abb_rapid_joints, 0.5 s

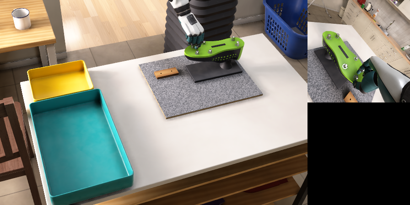R joints 24 37 93 46 -80 -12, 531 -414 1011, -1 0 -100, 97 26 -1, 11, tips 15 28 125, 15 66 125, 6 43 74, -10 40 66, -21 39 59. Torso joints 442. Base. Camera 1707 -1241 2097, -62 34 -71, 45 89 4
MoveAbsJ [23.9,37.0,92.7,45.7,-80.1,-12.2], vmax, fine, tool0;
g_MoveTo 11.2;
Set_thumb [14.8,28.2,124.5];
Set_index [15.4,65.7,125.4];
Set_middle [6.1,43.3,74.2];
Set_ring [-9.5,39.9,65.6];
Set_little [-21.4,39.5,59.1];
Set_torso [442.4];
Set_base [0.0,0.0,0.0];

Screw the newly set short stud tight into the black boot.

MoveAbsJ [25.6,19.7,93.2,-2.8,-88.8,34.6], vmax, fine, tool0;
Set_thumb [14.2,28.3,124.6];
Set_index [14.6,65.7,125.8];
Set_middle [6.0,43.3,74.4];
Set_ring [-9.5,39.9,65.0];
Set_little [-21.1,39.5,58.4];
